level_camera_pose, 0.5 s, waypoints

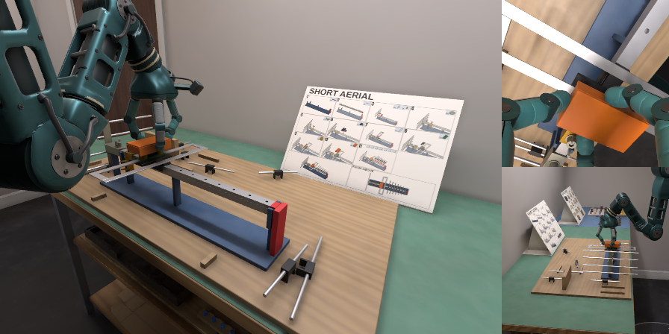R -202 165 533, -1 100 -2, -55 -2 -83, 41, tips 0 -25 151, 26 15 152, -28 16 151. Base. Camera 315, 2 38 93, 100 -5 0
R450541383499600498445498417041t500500500i500500500m500500500 B500500500

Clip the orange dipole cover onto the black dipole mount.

R450544383499600498445498417026t500523489i459482473m541482474
